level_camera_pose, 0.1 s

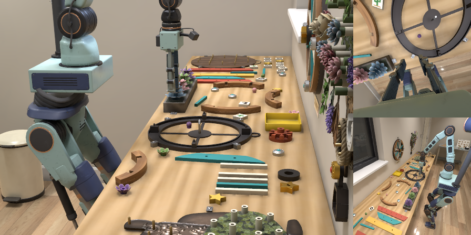R -23 429 1825, 0 100 1, -21 1 -98, 44. Base. Camera 1368, -1 29 96, 100 3 0
R494607706500600501479501402044 B500500500

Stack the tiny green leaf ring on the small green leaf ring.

R493609693500600500479500402044
